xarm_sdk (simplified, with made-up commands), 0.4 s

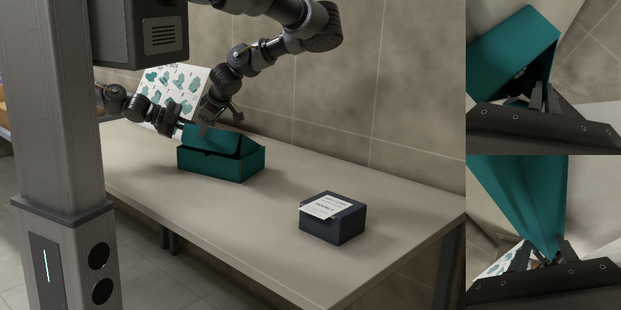R 442 12 931, 26 52 -82, -94 -4 -33, 51. L 483 80 904, 48 -81 -33, 55 -2 83, 7. Base. Camera -715 -850 1353, 79 52 -34, 55 -83 0
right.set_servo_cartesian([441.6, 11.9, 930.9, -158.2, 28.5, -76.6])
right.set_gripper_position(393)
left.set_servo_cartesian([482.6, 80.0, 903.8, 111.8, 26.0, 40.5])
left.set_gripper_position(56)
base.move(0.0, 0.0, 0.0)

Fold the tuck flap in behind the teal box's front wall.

right.set_servo_cartesian([437.9, 10.3, 895.4, -146.1, 25.9, -71.3])
right.set_gripper_position(391)
left.set_servo_cartesian([469.6, 76.7, 886.0, 102.5, 15.6, 36.1])
left.set_gripper_position(2)
